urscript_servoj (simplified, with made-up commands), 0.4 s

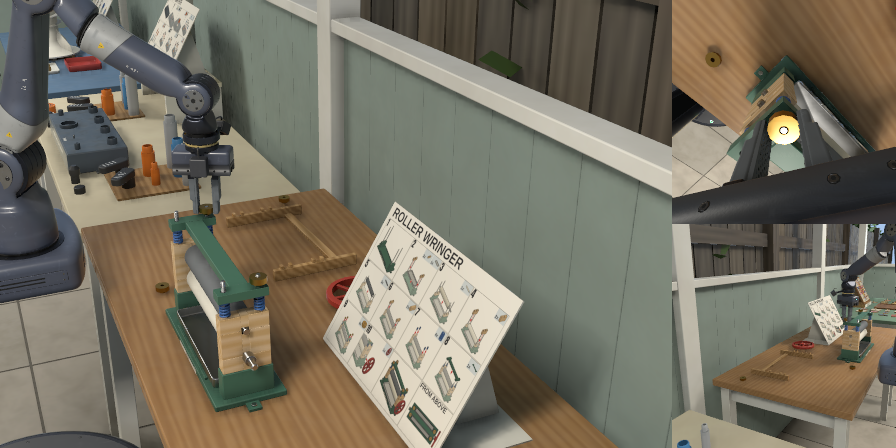R joints 30 23 97 0 59 88, 400 -193 232, 0 0 -100, 89 -46 0, 28. Torso joints 532. Base. Camera 15 -1758 898, 35 84 -41, 92 -39 -1
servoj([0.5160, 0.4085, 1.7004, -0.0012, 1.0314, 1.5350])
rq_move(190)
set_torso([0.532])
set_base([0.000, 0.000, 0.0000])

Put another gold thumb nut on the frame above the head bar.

servoj([0.5146, 0.4096, 1.7033, -0.0018, 1.0289, 2.4249])
rq_move(255)
set_base([0.000, 0.000, -0.0001])
